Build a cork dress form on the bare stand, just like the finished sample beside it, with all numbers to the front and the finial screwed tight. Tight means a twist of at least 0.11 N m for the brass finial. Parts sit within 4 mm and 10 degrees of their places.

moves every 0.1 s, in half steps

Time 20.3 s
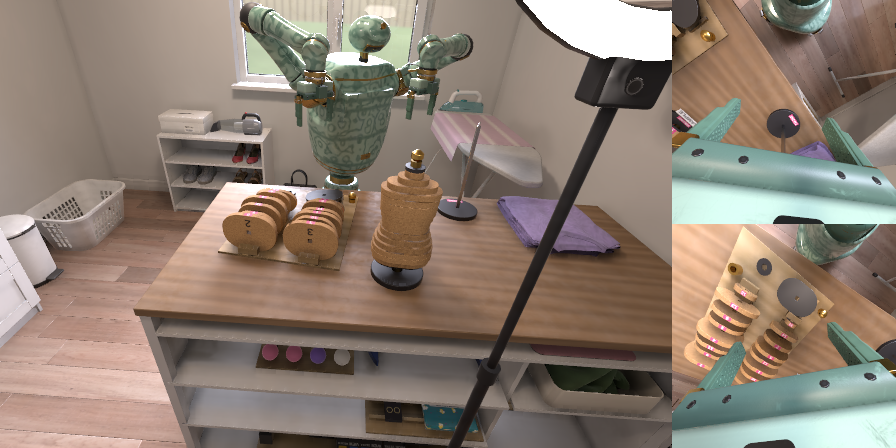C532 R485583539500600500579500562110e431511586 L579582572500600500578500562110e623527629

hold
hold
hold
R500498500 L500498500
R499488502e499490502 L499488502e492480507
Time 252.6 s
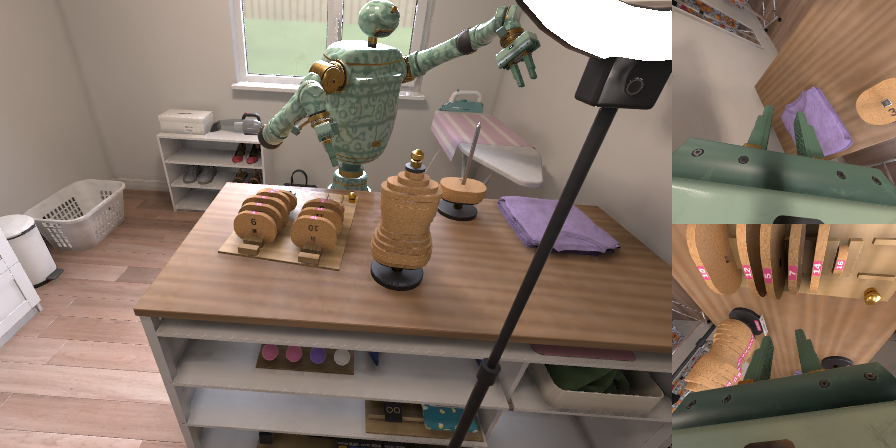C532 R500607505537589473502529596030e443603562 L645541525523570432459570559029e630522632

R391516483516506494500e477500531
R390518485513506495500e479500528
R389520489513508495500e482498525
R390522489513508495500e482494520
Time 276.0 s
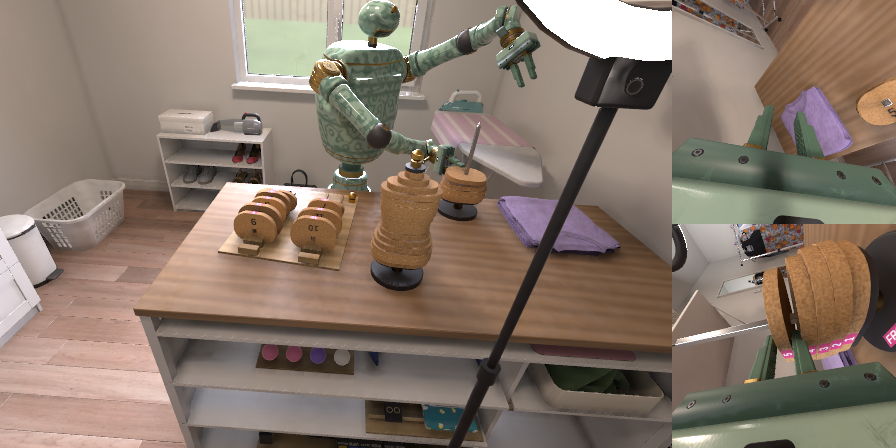C532 R621623547538500407500600500021e542598561 L645541525523570432459570559029e630522632

hold
R494498517
R488496536500498500500
R484484550
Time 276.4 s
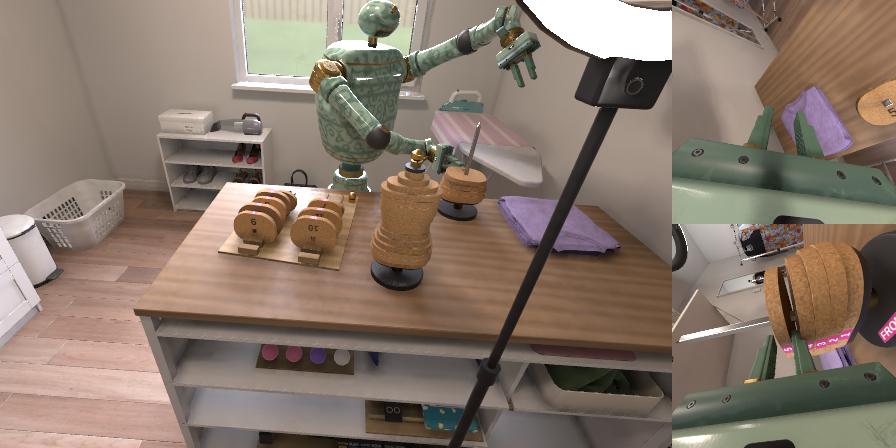C532 R620623550539501408500600501022e542600562 L645541525523570432459570559029e630522632

R478470549503500499500
R460460530512502497500
R442462502524502496500
R434470476532504493500e441516460
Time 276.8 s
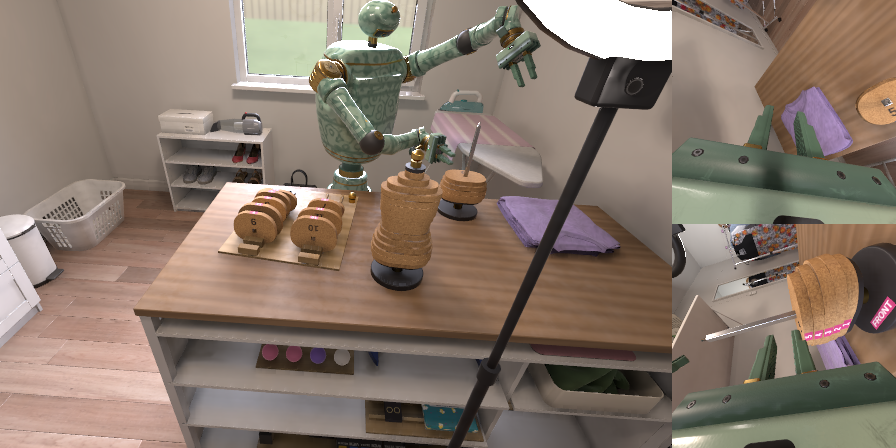C532 R612616556538510408501599511021e535605560 L645541525523570432459570559029e630522632

R432476460536506494503
R433482454536506494500
R431482453536506494500
R430482455536504494500e431510468
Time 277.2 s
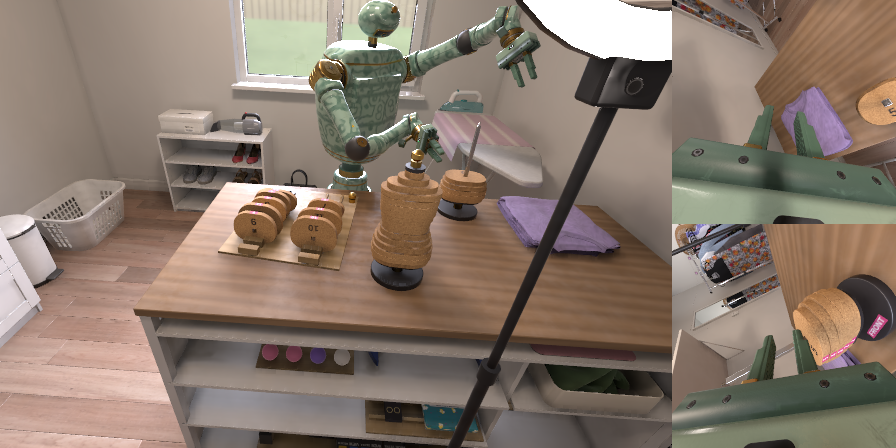C532 R598612547536532413505593536024e521608553 L645541525523570432459570559029e630522632

R429484454537504495500e431506473
R428486456537506495500e430508481
R422486458537506495500e428508485
R417488460536504494503e423506485
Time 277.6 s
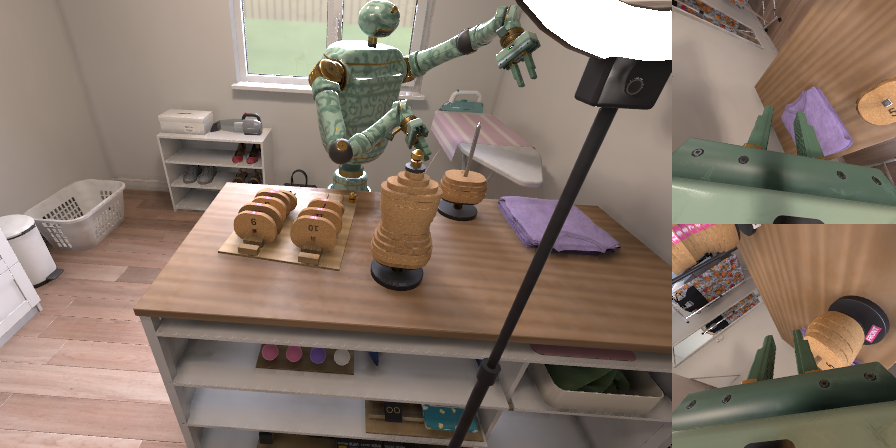C532 R583609538535554424510579560024e506609547 L645541525523570432459570559029e630522632

R414488458537504495500e417500484
R409490458537506495500e409488483
R405492463537506495500
R399494465535504496500
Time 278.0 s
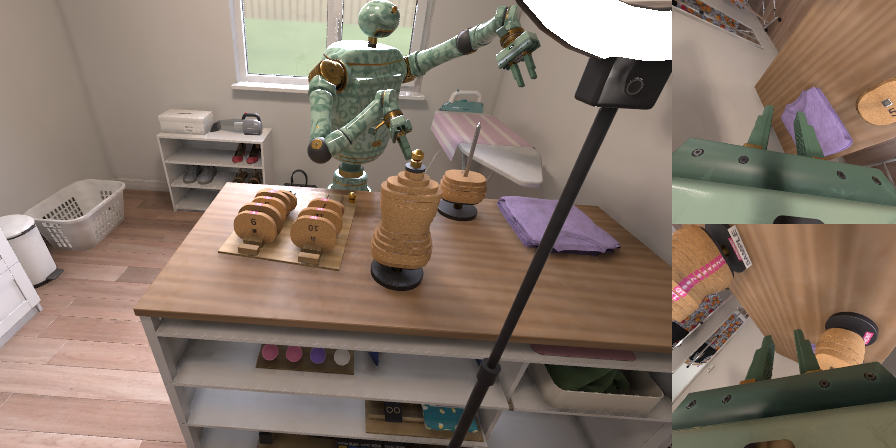C532 R564606529536571440515560579027e487607543 L645541525523570432459570559029e630522632

R396496468535502496500
R394500471533502495500e367458512
R393500473531504494500e370460529
R394502478528502495500e381466544
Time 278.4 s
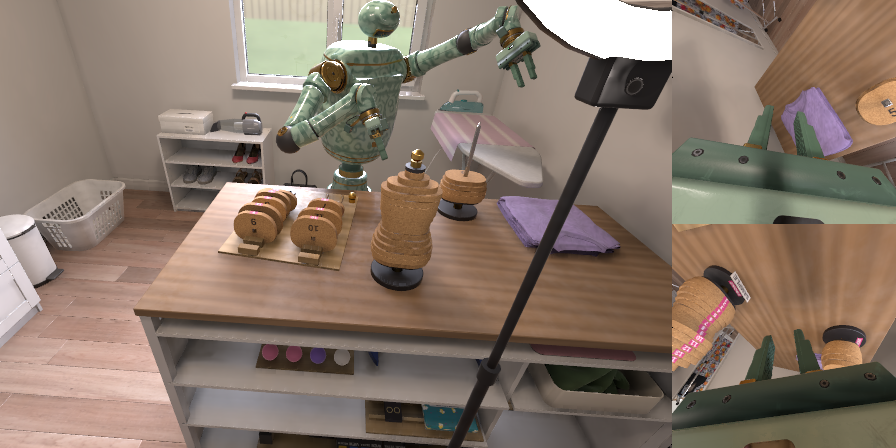C532 R542606522538582457518539590027e459598545 L645541525523570432459570559029e630522632

R395504480524502496503e396478558
R396508483521502497500e420502569
R393510484519500498500e444520575
R391514488517500497500e461532577
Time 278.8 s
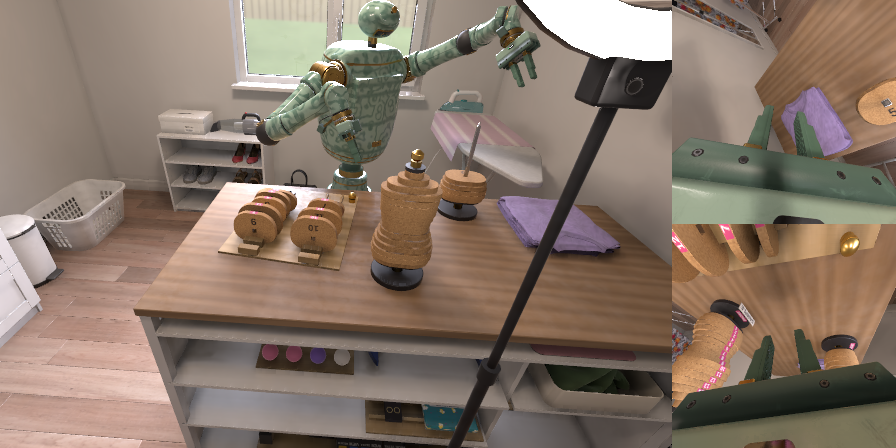C532 R519608518541587471519523595030e441599559 L645541525523570432459570559029e630522632

R391516492514502498500e469530572
R392520495512502499500e477526569
R392522495510500498500e482522564
R392524497510500498500e486518560
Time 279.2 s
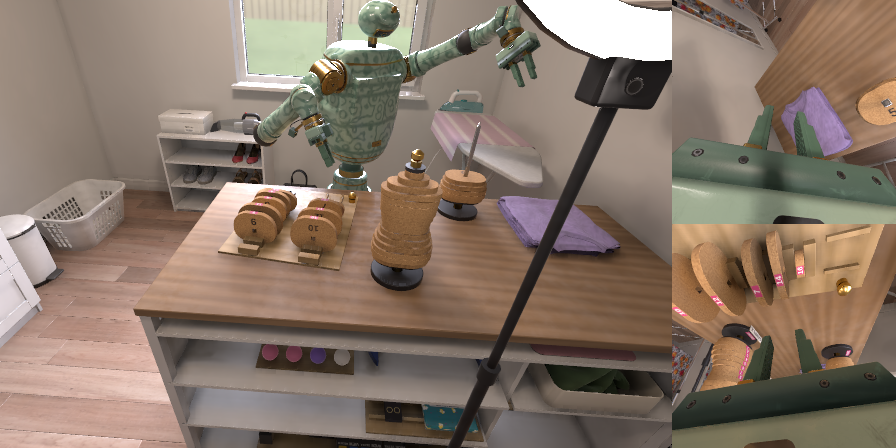C532 R496611517543588478520514597030e436605575 L645541525523570432459570559029e630522632

R393526499508500497500
R392528501507500499500
R392528501507500499500
R394526502507500499500e491502529
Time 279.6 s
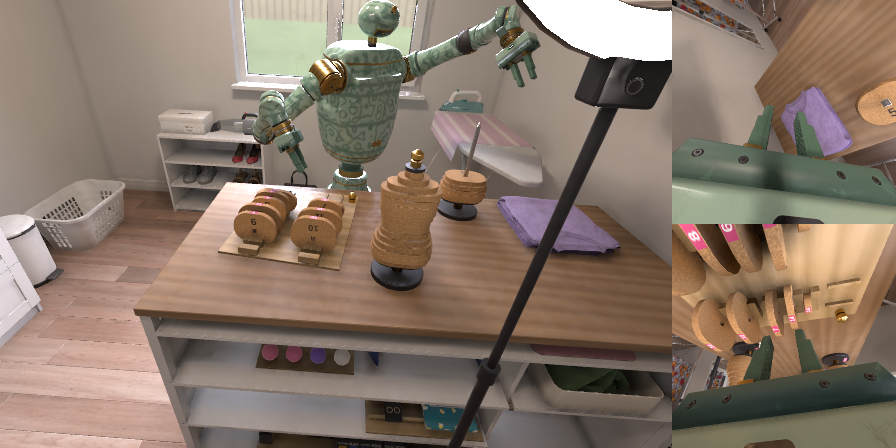C532 R473617517545588483519508598030e433607585 L645541525523570432459570559029e630522632

R392526501506500496500
R394528502506500496500e483486518
R394528502505498498500e475474515
R398530502505500498500
